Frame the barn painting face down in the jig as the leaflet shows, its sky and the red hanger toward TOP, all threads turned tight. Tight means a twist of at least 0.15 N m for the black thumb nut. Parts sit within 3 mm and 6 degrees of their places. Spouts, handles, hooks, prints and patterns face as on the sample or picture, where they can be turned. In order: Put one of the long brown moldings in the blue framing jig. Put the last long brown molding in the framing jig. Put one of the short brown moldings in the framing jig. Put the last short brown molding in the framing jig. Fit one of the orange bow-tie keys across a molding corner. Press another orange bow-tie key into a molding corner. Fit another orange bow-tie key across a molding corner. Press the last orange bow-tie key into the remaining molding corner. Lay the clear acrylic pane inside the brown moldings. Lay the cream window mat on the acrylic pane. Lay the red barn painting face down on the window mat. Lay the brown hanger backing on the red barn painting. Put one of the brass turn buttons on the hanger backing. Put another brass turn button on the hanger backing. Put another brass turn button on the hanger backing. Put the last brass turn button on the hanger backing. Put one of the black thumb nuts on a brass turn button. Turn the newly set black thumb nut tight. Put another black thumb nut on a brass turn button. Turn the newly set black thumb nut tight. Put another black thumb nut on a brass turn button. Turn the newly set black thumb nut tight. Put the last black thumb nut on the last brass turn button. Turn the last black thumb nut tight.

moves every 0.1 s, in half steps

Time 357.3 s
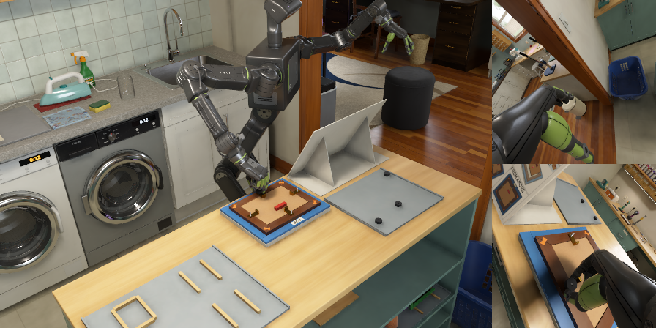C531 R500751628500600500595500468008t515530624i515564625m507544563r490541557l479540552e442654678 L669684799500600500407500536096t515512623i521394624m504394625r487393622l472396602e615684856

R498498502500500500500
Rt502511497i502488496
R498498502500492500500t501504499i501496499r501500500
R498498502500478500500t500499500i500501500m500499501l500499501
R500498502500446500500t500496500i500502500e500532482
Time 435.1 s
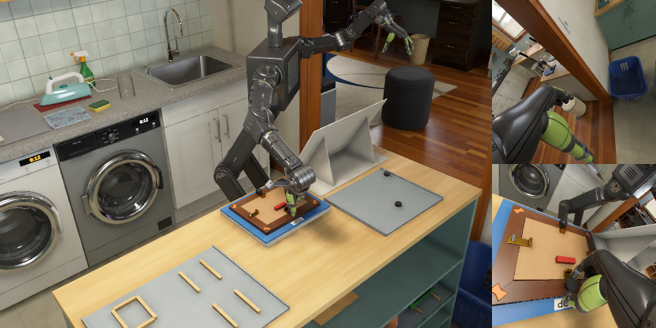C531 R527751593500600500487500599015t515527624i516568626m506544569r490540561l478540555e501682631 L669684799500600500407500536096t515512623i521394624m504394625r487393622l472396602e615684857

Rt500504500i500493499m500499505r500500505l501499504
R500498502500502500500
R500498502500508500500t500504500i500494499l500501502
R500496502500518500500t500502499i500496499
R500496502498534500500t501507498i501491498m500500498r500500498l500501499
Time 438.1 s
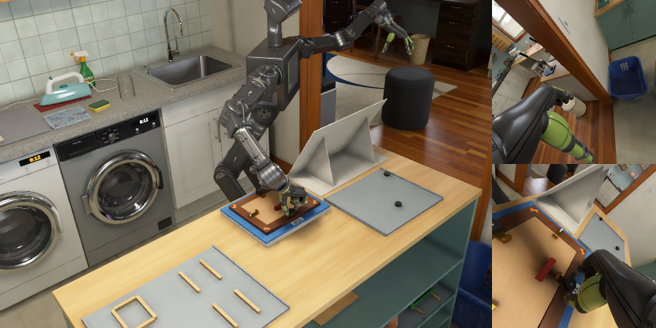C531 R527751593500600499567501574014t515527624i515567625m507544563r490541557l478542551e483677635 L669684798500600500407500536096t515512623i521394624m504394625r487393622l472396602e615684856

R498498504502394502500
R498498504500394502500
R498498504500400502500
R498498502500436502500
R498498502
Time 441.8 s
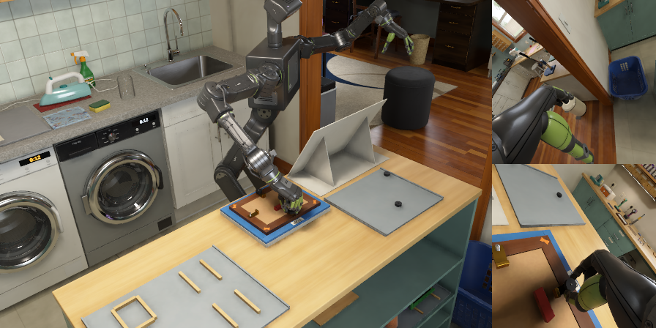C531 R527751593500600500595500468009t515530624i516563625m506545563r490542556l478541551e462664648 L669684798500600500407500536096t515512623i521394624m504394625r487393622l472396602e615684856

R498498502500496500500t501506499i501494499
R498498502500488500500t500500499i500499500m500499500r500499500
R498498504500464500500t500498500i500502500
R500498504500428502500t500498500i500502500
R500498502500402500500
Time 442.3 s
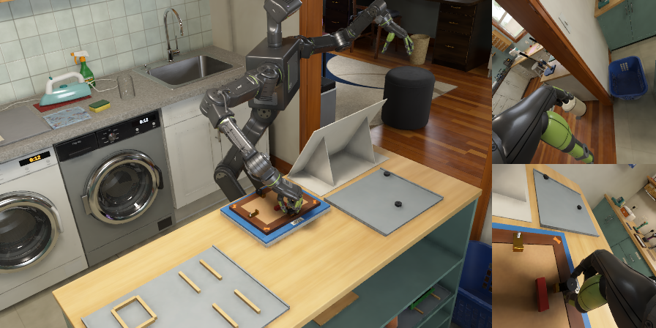C531 R527751593499600500600501495012t515528624i516566626m506544563r490541556l478541551e464669646 L669684799500600500407500536096t515512623i521394624m504394625r487393622l472396602e615684856

R500498502500394500500t500499500
R500496502500394500500m500500501r500500501l500500501
R500496504500394502500
R500496504500394502500
R498498506502394502500t500499500m500500503r500500502l500500501
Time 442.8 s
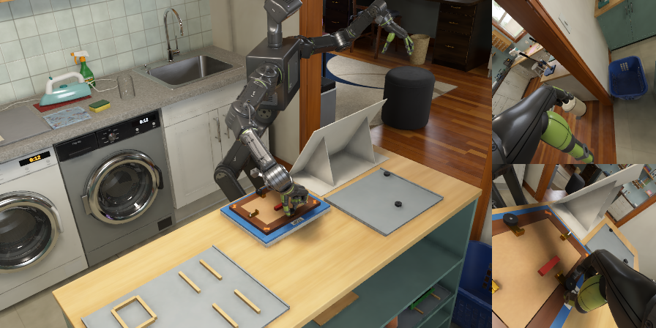C531 R527751593500600499552500586013t515527624i516567626m506544564r490541557l478541552e486678634 L669684798500600500407500536096t515512623i521394624m504394625r487393622l472396602e615684856

R498498506502392502500i500501499m500500506l500500503
R498498504500392502500
R498498502500416502500i499501500m500500502r500500502l501498504
R498498502500460502500m500500502l501499502
Rm500500502r500500502l500500502
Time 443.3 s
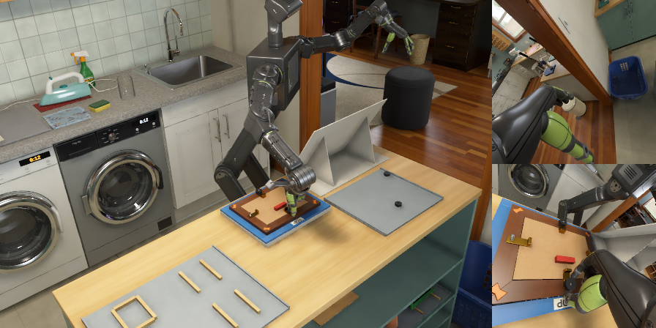C531 R527751593500600500487500599014t515526624i515568625m506544569r490541560l478540556e502681631 L670684798500600500407500536096t515512623i521394624m504394625r487393622l472396602e615684857

Rr500500502l500500502
Rm500500502
Rm500500502r500500502
Rt500504501i500495500m500500503r500499504l501499502
R498498504500502500500
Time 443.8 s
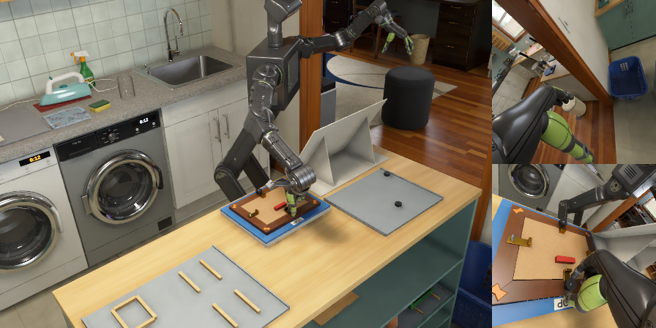C531 R527751593500600500487500599012t515528625i515566626m506543573r490540565l479539559e502681631 L669684798500600500407500536096t515512623i521394624m504394625r487393622l472396602e615684857

R496498504500506500500t500504500i500494500m500500502
R496498502498518500500t500502499i500498499
R498498502498534500500t501507498i501494498m500500499r500500499l500500499
R498498502500562500500t502512497i502489497m500500497r500500497l500500497
R498498502500586498500t502514496i502487496l501500497
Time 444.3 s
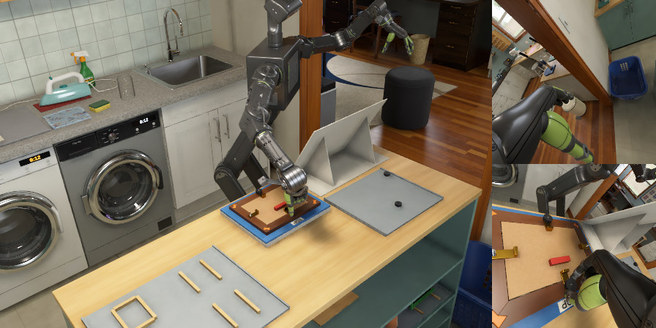C531 R527751593499600500523500597008t514530624i516563625m506543572r490540564l479539558e498681631 L669684798500600500407500536096t515512623i521394624m504394625r487393622l472396602e615684857

R496496502498598498500m500500497r500500497
R496496502498602500500m500500497r500500497l501501497
R496496502500602500500m500500497e409474532
R498496502500602498500t504512497m500500497r500500497l500500498
R498498502498602498500m500500497r500500497l500500498e411470546
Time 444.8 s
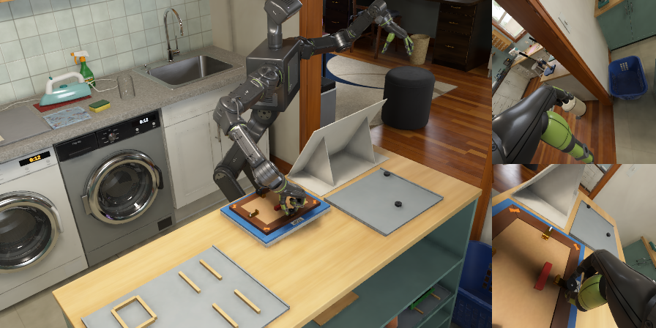C531 R527751593499600500588501548008t514530624i516563625m506544568r490540560l479540555e476675639 L669684799500600500407499536096t515512623i521394624m504394625r487393622l472396602e615685856

R496498502498602498500
R496498502498602498500m500500497r500501498l500501498
R498498502498596500500
R498496502498560498500
Rm500501498r499501499l500501499
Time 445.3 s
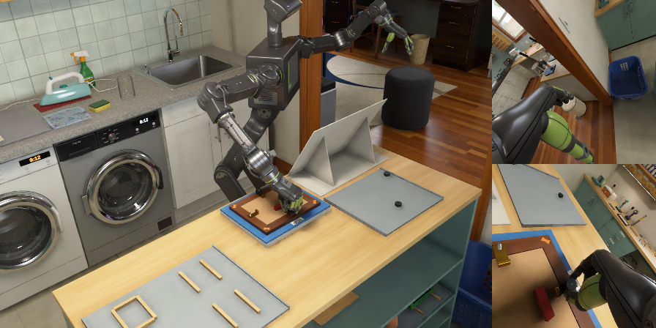C531 R527751593500600500595500468008t515530624i516564625m507544564r491541557l479540552e463664648 L669684799500600500407500536096t515512623i521394624m504394625r487393622l472396602e615684856

hold
hold
Rr500501499l500501499
hold
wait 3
R498496502500494500500t501506498i501494498
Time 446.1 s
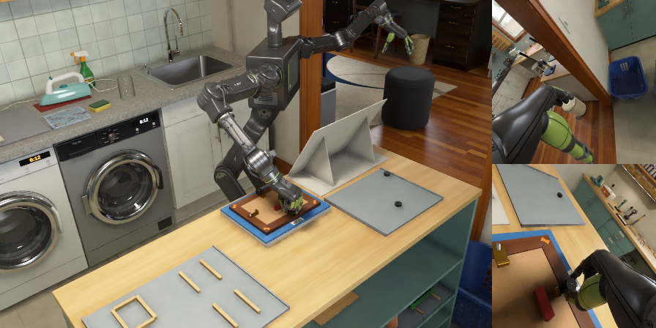C531 R527751593500600500595500468009t516530624i516564625m507545563r490542556l478542551e462664648 L669684798500600500407500536096t515512623i521394624m504394625r487393622l472396602e615684856

R498496502500480500500t499500500i500499500
R498498502500446502500t500498500i500502500
R498498502500414502500t500497500i500502500
R500498502500398500500
R500498504502394500500
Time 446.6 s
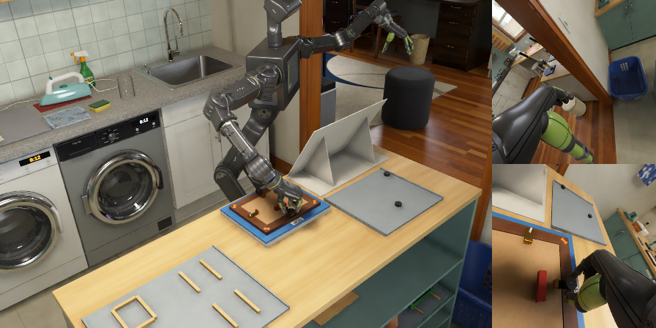C531 R526751593499600499599501514013t515528624i515568626m507545563r490542556l478542551e469673642 L669684799500600500407500536096t515512623i521394624m504394625r487393622l472396602e615684856

R500496504502392500500
R500496504500394500500
R500496506500394502500
R498498506500394502500
R498498504500394502500
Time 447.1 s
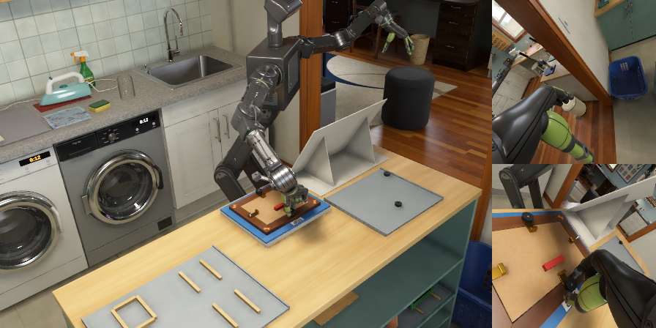C531 R527751593500600499534500594014t515527624i516567625m507545563r490542556l478542551e493680632 L669684798500600500407500536096t515512623i521394624m504394625r487393622l472396602e615684857

R498498504500400502500t500499500m500499505r500500503l500498503
R498496504500438502500m500499507r500499504l500499503
R498496502500476502500r500499503l500499503
Rm500500504r500500502l500500503
Rr500500502
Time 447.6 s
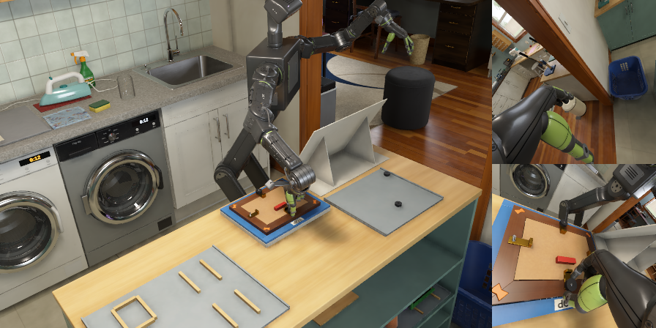C531 R527751593500600500487500599014t515526624i516567625m507543570r490541560l478541554e502681631 L669684799500600500407500536096t515512623i521394624m504394625r487393622l472396602e615684857

R498498502500502500500t500504500i500496500m500500505r500499506l501498505
R500498504500504500500
R500498504500508500500t500504500i500498500l501499503
R500498502500518500500t500501500i500498500
R498498502500534500500t500505498i500494498m500500499r500500499l500500499
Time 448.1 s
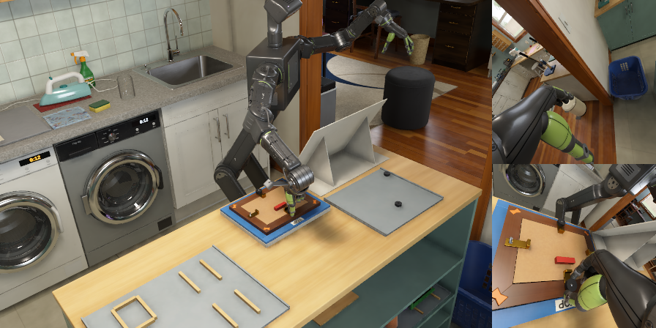C531 R526751593500600500494500600011t515528624i516566626m507543575r490540566l479539560e501681631 L669684799500600500407500536096t515512623i521394624m504394625r487393622l472396602e615684857

R498498502498562500500t501510497i501489497m500500497r500500497l501500497
R498498502498586500500t501511497i501488496
R498498502498598498500t502511497i502488496m500500497r500500497l501501497
R498498500500602498500t502511497m500500497r500500497
R498496500500602498500m500500497l500500498e407474532
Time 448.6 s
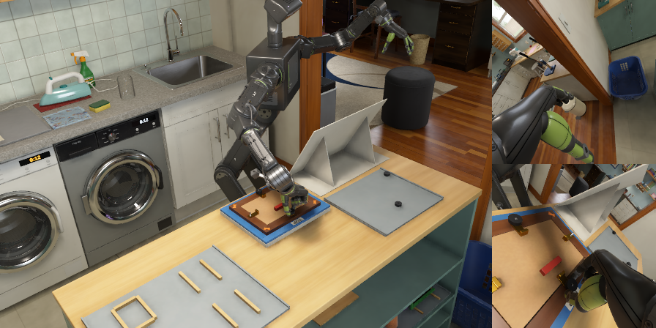C531 R527751593499600500564501577009t514530624i516564625m507544570r490540561l479540556e486677634 L669684799500600500407500536096t515512623i521394624m504394625r487393622l472396602e615684857

R496496500498602498500m500500497r500500497l500500498
R496498500498602498500i501488497m500500497l500500498
R496498500498602500500e423468546
R496498500498604500500m500500497r500501498l500501498
R496498500498596498500
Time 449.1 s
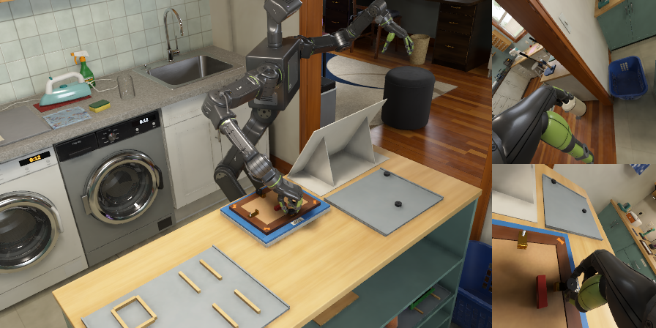C531 R527751593499600501600501494008t515530623i516564625m507544566r490540558l479540553e464669646 L669684799500600500407500536096t515512623i521394624m504394625r487393622l472396602e615684856

R496496500498560498500
Rm500501498r499501499l500501499
R498498500498504500500
hold
Rr500501499
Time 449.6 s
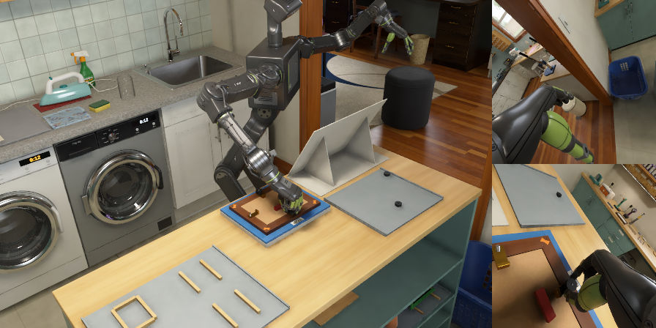C531 R527751593500600500594500467009t515530624i516564625m507545563r490542557l478541551e462664648 L669684799500600500407500536096t515512623i521394624m504394625r487393622l472396602e615684856

R496498500498498500500t501508498i501491497
R496498500498490500500t500503499i500497499
R496498500500478502500t500499500i500501500r500499501
R498498500500446502500t500498500i500502500
R498498500500412500500
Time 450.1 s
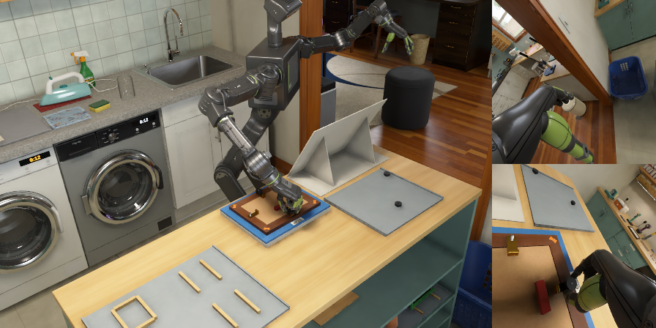C531 R526751593499600500599501486012t516529624i515567625m507545563r490541557l478541551e463668647 L669684799500600500407500536096t515512623i521394624m504394625r487393622l472396602e615684856

R500498502500396500500
R500498502500392500500
R500498504500392502500i501498500
R500496506500394502500
R498496506500394502500
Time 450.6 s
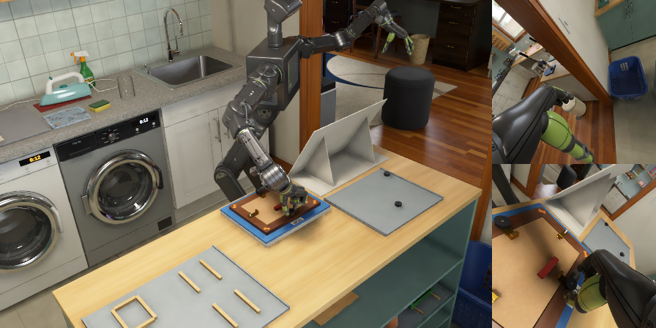C531 R527751593500600499560501580012t516528624i516567625m507545563r490541557l478541551e483677635 L670684798500600500407500536096t515512623i521394624m504394625r487393622l472396602e615684856

R498496504502394500500
R498498504502394502500i500499500
R498498504500400502500
R500496502500438502500
R498496502500476502500i499500500
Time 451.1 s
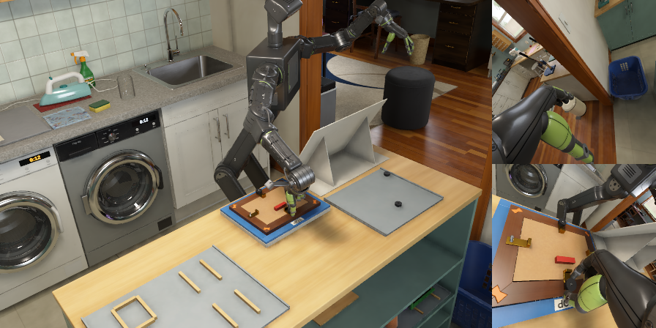C531 R527751593500600500489500599012t515528624i516566626m507545563r490541557l478541551e501681631 L670684798500600500407500536096t515512623i521394624m504394625r487393622l472396602e615684857

R496498502
hold
Ri500501500m500500502r500500501l500499501
hold
Rm500499503r500500502l500500501
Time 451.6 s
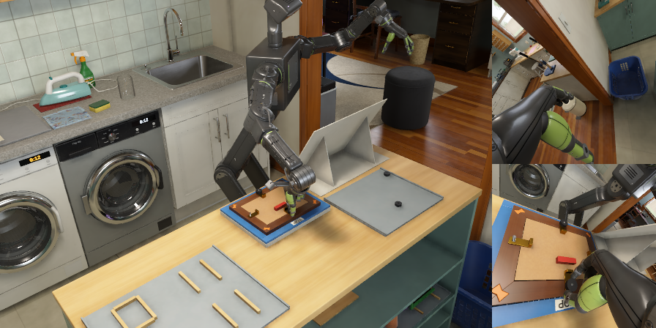C531 R526751593499600500487500599013t515528624i515567626m507544565r490541558l478541552e502681631 L669684798500600500407500536096t515512623i521394624m504394625r487393622l472396602e615684857

R500498504t500499501m500498504l500500503
Rm500500503r500499506l501499503
Rm500500502l501498504
R500496502t500499500m499500502l501499503
Rr500500502l501499503
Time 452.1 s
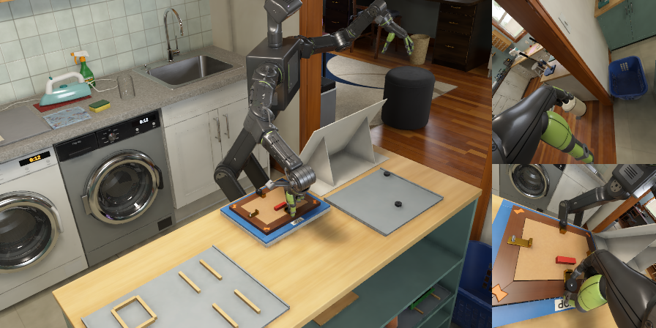C531 R527751593499600500487500599014t515526625i515567626m506543569r490540564l479539557e502681631 L669684798500600500407500536096t515512623i521394624m504394625r487393622l472396602e615684857

R500496502500502500500t500506500i500494500m499500506r500500502l500500503
R498498502500504500500t500505500
R498498502500512498500t500505500i500494500m500501504
R498498502498524498500t500503499i500496499m500501501
R498498502498548500500t501508497i501491497m500500498r500500499l501500499
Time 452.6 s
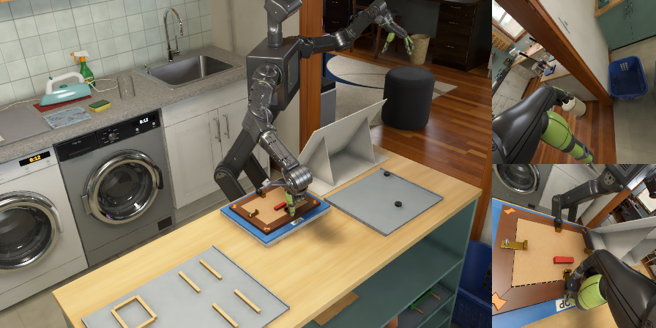C531 R527751593500600500497500600010t515529625i515564626m506543574r490540566l478539560e501681631 L669684799500600500407500536096t515512623i521394624m504394625r487393622l472396602e615684857

R498498502500576500500t502513496i502487495m500500497r500500497l501500497
R498498502500594500500t502514496i502486496m500500497
R498498502498600498500i502487496m500500497r500500497l501500497
R498496502498602498500m500500497r500500497l501500497
R496496500500602498500m500500497e405474537
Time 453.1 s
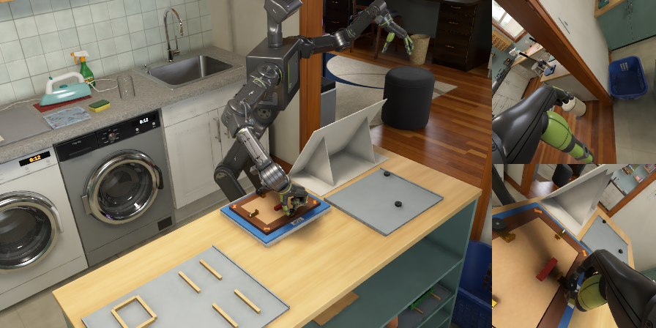C531 R527751593499600500577501564008t515530624i515563625m506544569r490540561l480539555e483676635 L669684799500600500407500536096t515512623i521394624m504394625r487393622l472396602e615684857

R496498500500602498500m500500497r500500497l500500498
R498498502498602498500
R496498502498602500500m500500497r500501497l500501498
R496498502498602500500
R498496502498580498500m500500497
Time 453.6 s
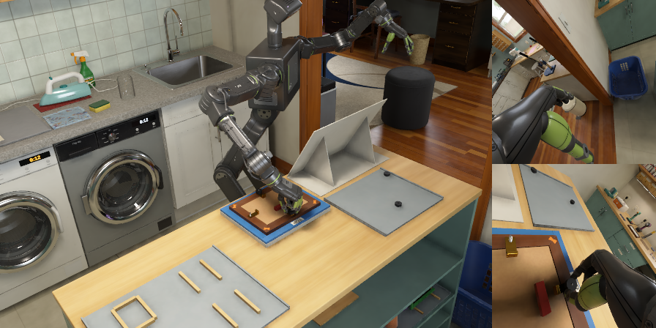C531 R527751593499600501599501484008t515530624i515564626m506544566r491540558l479540552e464667647 L669684799500600500407500536096t515512623i521394624m504394625r487393622l472396602e615684856

R498496502498540498500t501512497r499501499l500501499
hold
Rm500501498r500501499
hold
hold
R498498500500492500500t501510497i501490497r500501499l500501499
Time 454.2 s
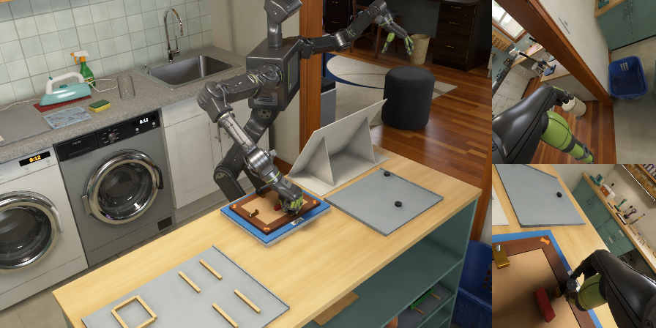C531 R527751593500600500595500468009t515530624i515564625m506545562r490542557l479541551e462664648 L669684799500600500407500536096t515512623i521394624m504394625r487393622l472396602e615685856

R498498500500478500500t500503499i500497499r499500500l500501500
R498498502500446500500t500499500i500501500m500500501r500499500l500500501
R498498502500414500500t499497500i500503500l500499501
R500498502500396500500t499496500i500502500
R500498502500392502500
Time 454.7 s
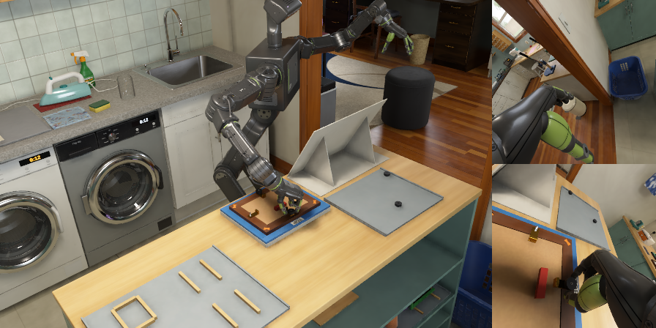C531 R526751593500600499594500533014t515527624i515568626m506545563r490541557l478541552e469673642 L669684798500600500407500536096t515512623i521394624m504394625r487393622l472396602e615685856

R502498504500392502500r500501500
R502496506500394500500
R500496506502394502500m500500502r500500502l501500501
R498496504502394502500m500499505r500498503l501498503
R498498504500394502500m500500505r500499505l501498506
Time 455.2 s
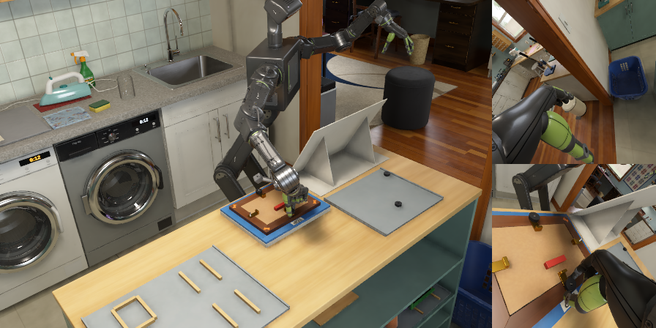C531 R527751593500600500534500594015t515526624i515568626m506544565r491541558l479540553e494680632 L669684798500600500407500536096t515512623i521394624m504394625r487393622l472396602e615685856

R498498504500400502500m500501505e564504490
R498498504500436502500m500501504r500500502
R498496502m500500502r500500502l500500502
Rm500500502
Rm500500502r500500502
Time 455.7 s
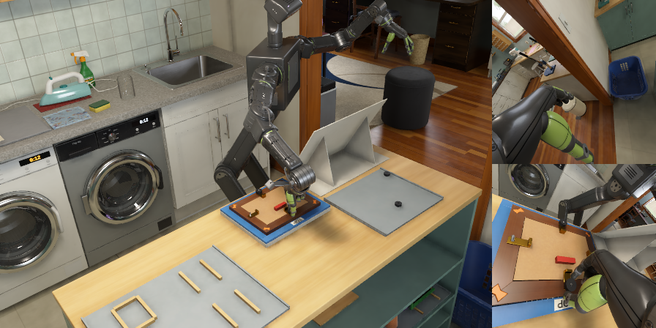C531 R527751593500600500487500599015t515526624i515568626m506545571r491540564l479539559e502681631 L669684799500600500407500536096t515512623i521394624m504394625r487393622l472396602e615684857

Rr500500502
Rm500500502l500500501
Rt500504500i500494500m500499502r499500502
R500498502500502500500
R498500502500508500500t500504500i501493499
R498500502500516500500t500502500
